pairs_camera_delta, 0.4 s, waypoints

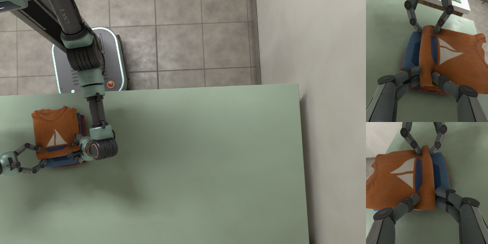R -564 133 1142, 63 -18 75, 19 98 7, 32, tips 0 -24 144, 12 24 146, -12 25 145. L -426 105 1145, -68 7 73, -18 -98 -8, 18, tips 0 16 142, 12 -19 145, -12 -19 145. Base. Camera 1215, 1 -6 -100

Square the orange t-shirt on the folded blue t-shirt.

R: position x=-2 y=-6 z=+2 rotation rx=+0.3 ry=-0.1 rz=+0.0 grip=-27 thumb thumb_x=+0 thumb_y=+13 thumb_z=-2 index index_x=+0 index_y=-12 index_z=-1 middle middle_x=+0 middle_y=-11 middle_z=-1 | L: position x=+0 y=-5 z=+0 grip=-3 thumb thumb_x=+0 thumb_y=+0 thumb_z=+2 index index_x=+0 index_y=+2 index_z=+0 middle middle_x=+0 middle_y=+2 middle_z=+1 | base forward=+0 left=+0 turn_left=+0.0
